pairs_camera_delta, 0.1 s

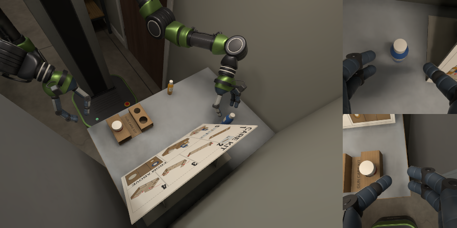R -318 2 566, 26 82 51, -82 47 -33, 22, tips 0 -20 146, 12 19 146, -12 19 146. L 235 -23 689, 25 80 54, -81 48 -34, 68, tips 0 43 145, 12 -42 147, -12 -42 147. Base. Camera 687, 9 -47 -88

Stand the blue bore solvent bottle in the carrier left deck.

R: position x=+0 y=+0 z=+0 rotation rx=+0.1 ry=+0.0 rz=+0.0 grip=+1 index index_x=+0 index_y=+0 index_z=+0 middle middle_x=+0 middle_y=+0 middle_z=+0 | L: position x=+6 y=+21 z=+17 rotation rx=+0.0 ry=+0.0 rz=+0.0 grip=-8 thumb thumb_x=+0 thumb_y=-5 thumb_z=+0 index index_x=+0 index_y=+5 index_z=+0 middle middle_x=+0 middle_y=+5 middle_z=+0 | base forward=+0 left=+0 turn_left=+0.0
